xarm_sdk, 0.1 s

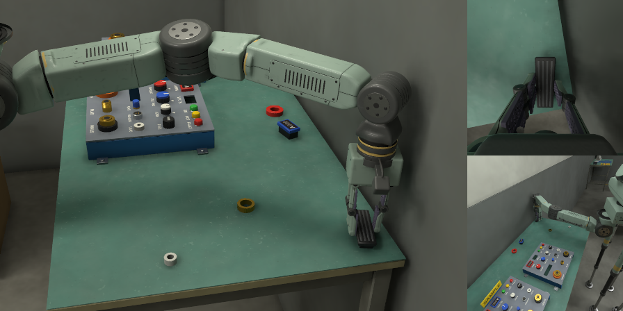R 764 -409 30, 0 0 -100, 83 -55 0, 31. Base. Camera 148 -992 664, 43 74 -52, 87 -50 1
arm.set_servo_cartesian([763.6, -409.2, 30.3, 179.9, 0.1, 56.6])
arm.set_gripper_position(219)
base.move(0.0, 0.0, 0.0)

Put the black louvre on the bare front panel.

arm.set_servo_cartesian([759.3, -393.4, 50.3, 179.9, 0.1, 57.6])
arm.set_gripper_position(0)
base.move(-0.1, -0.1, 0.0)
